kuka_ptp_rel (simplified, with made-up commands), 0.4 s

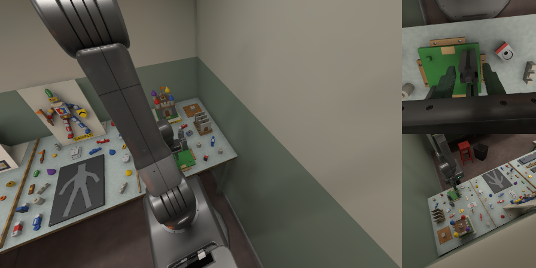R joints -8 30 134 -2 16 10, 288 -37 102, -1 -1 -100, 0 100 -1, 42. Torso joints 487. Base. Camera -98 -30 744, 58 -25 -77, -39 -92 0

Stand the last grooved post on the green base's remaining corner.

PTP_REL {A1 2.86, A2 -9.69, A3 -5.24, A4 1.05, A5 15.51, A6 -1.24}
